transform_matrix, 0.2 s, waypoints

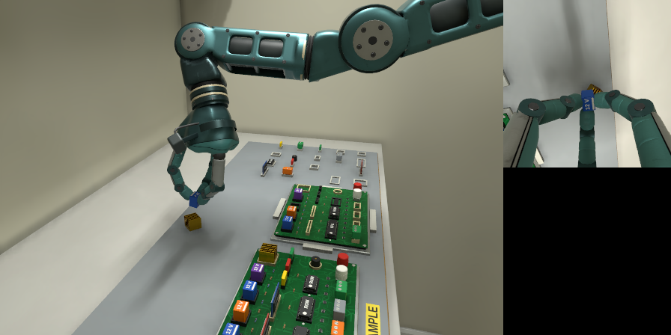R 660 -64 96, 21 -4 -98, 57 -81 16, 10, tips 0 -14 151, 14 8 152, -9 5 150. Base. Camera 560 524 388, 1 -92 -38, -100 -1 0
matrix: 0.795 0.570 0.209 0.660 0.590 -0.806 -0.043 -0.064 0.144 0.158 -0.977 0.096; gripper: 0.010; thumb: 0.000 -0.014 0.151; index: 0.014 0.008 0.152; middle: -0.009 0.005 0.150
base: 0.000 0.000 0.000

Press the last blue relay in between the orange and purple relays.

matrix: 0.552 0.782 0.291 0.668 0.825 -0.563 -0.054 -0.080 0.122 0.269 -0.955 0.097; gripper: 0.000; thumb: 0.000 -0.001 0.144; index: -0.006 -0.005 0.139; middle: 0.003 0.000 0.143
